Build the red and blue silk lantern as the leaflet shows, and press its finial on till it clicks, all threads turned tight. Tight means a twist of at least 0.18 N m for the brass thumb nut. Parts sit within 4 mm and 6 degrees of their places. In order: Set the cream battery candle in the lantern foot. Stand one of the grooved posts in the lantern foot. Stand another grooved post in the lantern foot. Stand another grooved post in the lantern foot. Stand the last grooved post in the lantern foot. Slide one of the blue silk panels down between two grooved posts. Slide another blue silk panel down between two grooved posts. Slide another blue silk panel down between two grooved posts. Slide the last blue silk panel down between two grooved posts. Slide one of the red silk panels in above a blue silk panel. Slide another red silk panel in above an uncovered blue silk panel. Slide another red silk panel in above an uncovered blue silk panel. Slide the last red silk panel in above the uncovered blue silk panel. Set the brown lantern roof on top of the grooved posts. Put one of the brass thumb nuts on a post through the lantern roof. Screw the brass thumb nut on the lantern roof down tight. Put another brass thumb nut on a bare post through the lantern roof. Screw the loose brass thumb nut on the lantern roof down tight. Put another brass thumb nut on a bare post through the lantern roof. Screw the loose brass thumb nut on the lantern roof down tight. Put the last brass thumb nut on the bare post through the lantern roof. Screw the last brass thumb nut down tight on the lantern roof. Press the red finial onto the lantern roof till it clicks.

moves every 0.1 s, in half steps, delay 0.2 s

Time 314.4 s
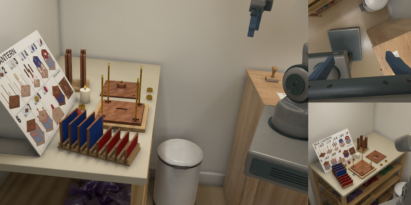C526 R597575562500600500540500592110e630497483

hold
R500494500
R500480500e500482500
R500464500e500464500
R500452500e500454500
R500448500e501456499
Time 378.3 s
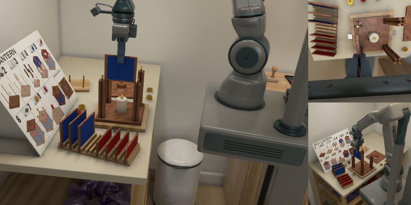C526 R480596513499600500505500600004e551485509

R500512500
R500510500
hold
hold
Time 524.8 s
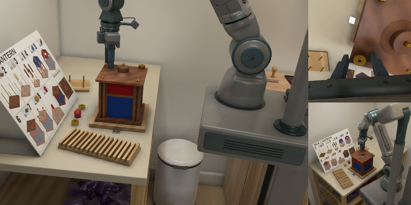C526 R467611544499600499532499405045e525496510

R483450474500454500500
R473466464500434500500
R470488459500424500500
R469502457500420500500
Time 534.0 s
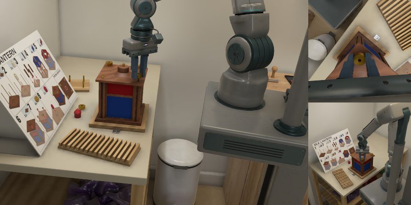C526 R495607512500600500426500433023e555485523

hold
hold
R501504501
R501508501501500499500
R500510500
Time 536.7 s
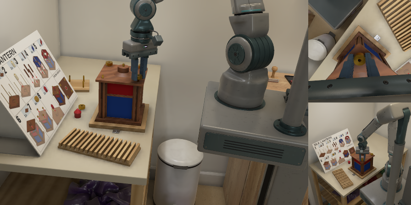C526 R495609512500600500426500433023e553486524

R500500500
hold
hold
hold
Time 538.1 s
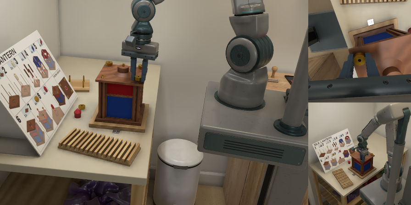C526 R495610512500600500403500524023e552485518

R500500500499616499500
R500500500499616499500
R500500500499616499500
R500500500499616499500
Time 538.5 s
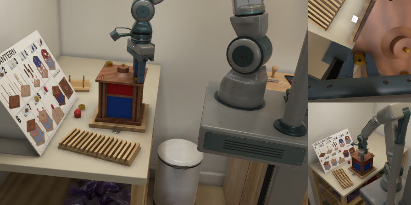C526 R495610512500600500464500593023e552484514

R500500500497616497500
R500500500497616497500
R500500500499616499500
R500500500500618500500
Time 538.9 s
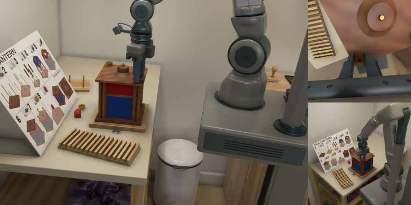C526 R495610512501600499547501589023e551484510

R500500500500618500500
R500500500500616500500
R500500500500616500500
R500500500500616500500
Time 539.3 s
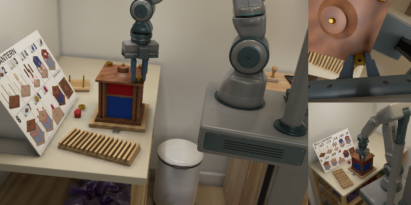C526 R495610512500600499598500522023e551484508

R500500500500616500500
R500500500500616500500
R500500500500616500500e498500496
R500500500499600499511
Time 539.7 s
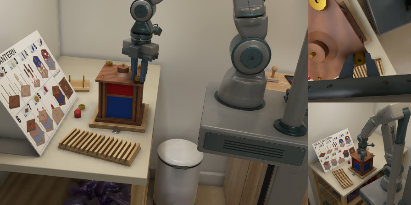C526 R495610512499600499587500450023e551484505

R500500500500520500500
R500500500500432500500
R501500501500386500500
R501500501500378500500
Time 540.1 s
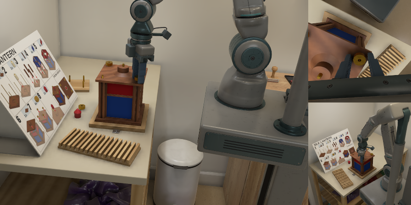C526 R495611512499600500553500415034e551484504

R500500500500378500500
R500500500500378500500
R500500500500378500500
R500500500500378500500
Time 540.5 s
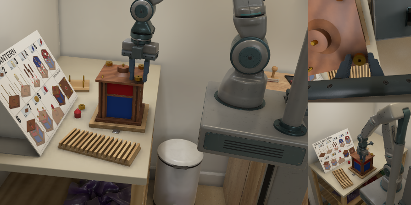C526 R495610512500600499597500477034e551484507

R500500500500378500500
R500500500500378500500
R500500500500378500500
R500500500500378500500
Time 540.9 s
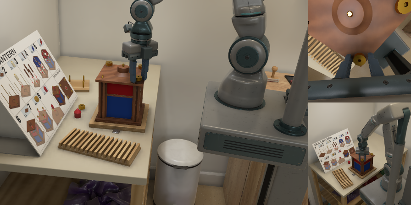C526 R495611512500600499572501570034e551484509

R500500500500378500500
R500500500500378500500
R500500500499378501500
R500500500499378501500e505502524
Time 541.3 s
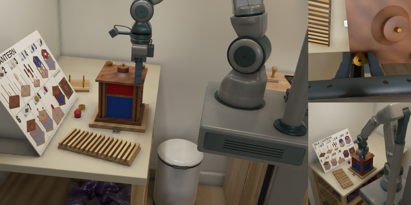C526 R495611512501600499490501599034e551484512

R501500501501378501500
R501500501501378501500
R500500500500378500500
R500500500500378500500
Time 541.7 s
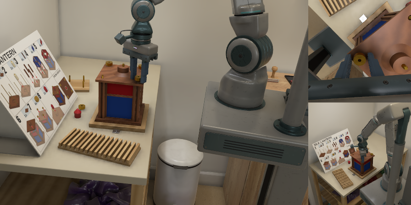C526 R495611512500600500416500554034e552485516

R499500501500378500500
R500500500500378500500
R500500500500380500500
R500500500500388503500e506508535
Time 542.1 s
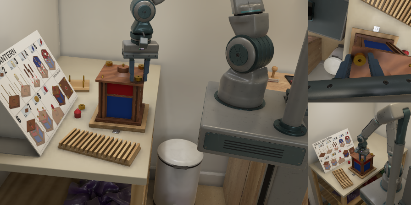C526 R495611512500600500406500467034e552485521

R500500500499428501500
R500500500500472500500
hold
hold
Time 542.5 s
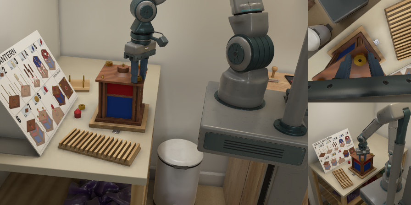C526 R495610512500600500445500417034e553487527

R501500501500552500466
R501500501500602500500
R499500499500620500500
R500500500500622500500
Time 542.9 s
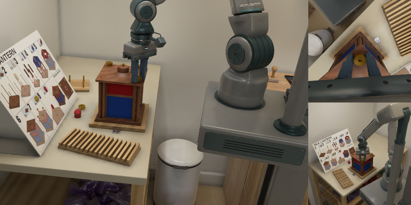C526 R495611512500600500426500432025e553487526

R500500500500622500500
R499500499499622499500
R499500499499622499500
R499500499500622500500
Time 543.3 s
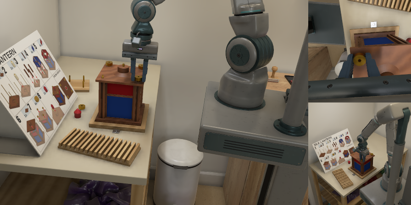C526 R495611513500600500401500515025e552485519

R499500499500622500500
R500500500499622499500
R500500500499622499500
R500500500499622499500
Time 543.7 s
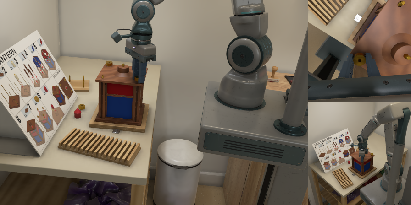C526 R495611512500600500450500587025e551485514

R499500499499622499500
R499500499499622499500
R499500499500622500500
R500500500500622500500
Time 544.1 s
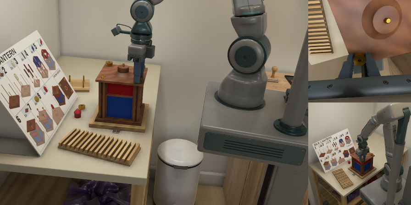C526 R495611512501600499526501597025e551484511

R500498500500622500500
R500498500500622500500
R500498500500622500500
R500498500500622500500e501500496
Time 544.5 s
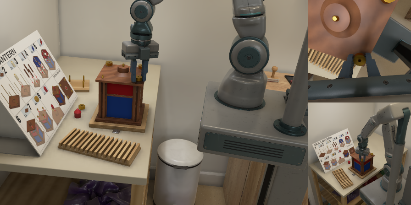C526 R495611512500600499592500540025e551484508

R500498500500622500500
R500498500500622500500
R500500500500622500500
R500498500499606501510
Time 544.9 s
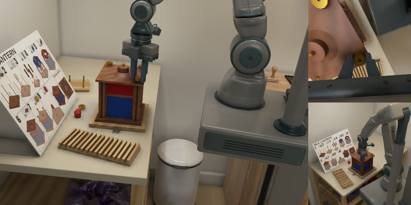C526 R495611512499600499583500444025e551484506

R500498500500522500509
R500500500500432500500
R500502500500386500500
R501500501500378500500
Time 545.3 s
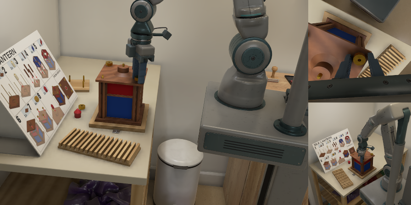C526 R495611512499600500553500415034e551484504

R501500501500378500500
R500500500500378500500
R500500500500378500500
R500500500500378500500
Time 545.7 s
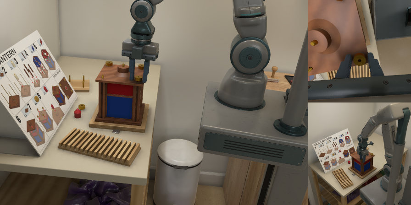C526 R495611512499600499597500477034e551484506

R500500500500378500500
R500500500500378500500
R500500500500378500500
R500500500500378500500
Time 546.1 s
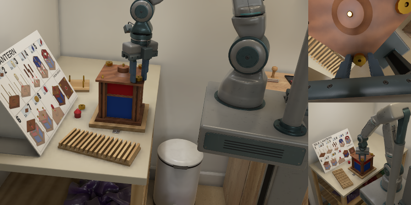C526 R495611512500600499579501562034e551484509

R500500500500378500500
R500500500500378500500
R500500500499378501500e504502522
R500500500499378501500
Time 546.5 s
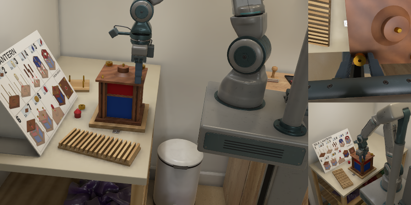C526 R495611512501600499490501599034e551484512

R501500501501378501500
R500500500501378501500
R500500500500380500500
R500500500500380500500
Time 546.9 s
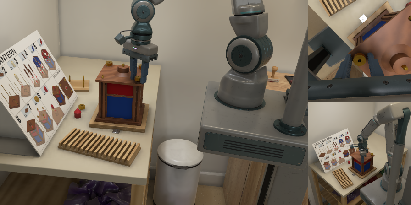C526 R495611512500600500416500554034e551485516

R500500500500378500500
R500500500500378500500e506506532
R499500501499378501500
R499500501499386501500
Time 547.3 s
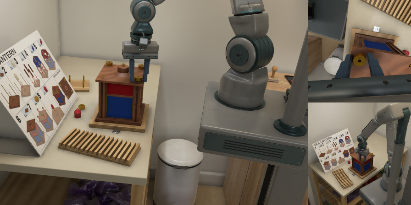C526 R495611512501600500405501468034e552486520

R501500499501428501500
R501500499501474501500
R500500500500496500500
hold
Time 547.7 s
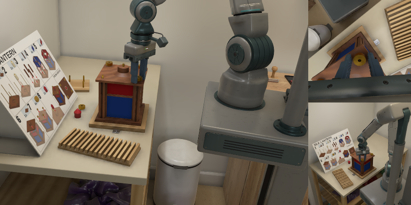C526 R495611512500600500445500417034e553487527

hold
R501500499500550500466
R501500499500600500500
R500498500500620500500
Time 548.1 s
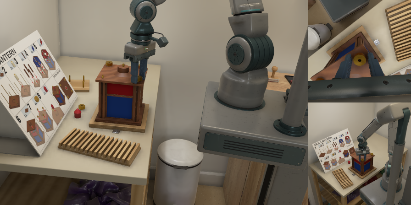C526 R495611512500600500442500419034e553487527

R500498500500622500500
R500498500500622500500
R500498500499622499500
R500498500499622499500
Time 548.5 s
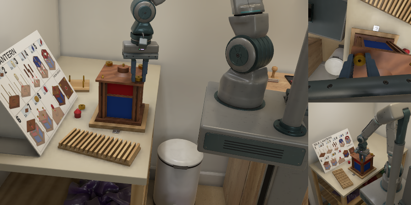C526 R495611512500600500400500492023e552486520

R500498500499622499500
R500498500499622499500
R500498500499622499500
R500498500499622499500
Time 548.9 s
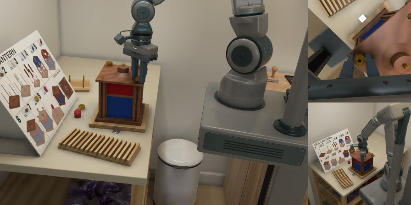C526 R495611512500600500424500565023e551485515

R500498500499622499500
R500498500499622499500
R500498500499622499500
R500498500500622500500
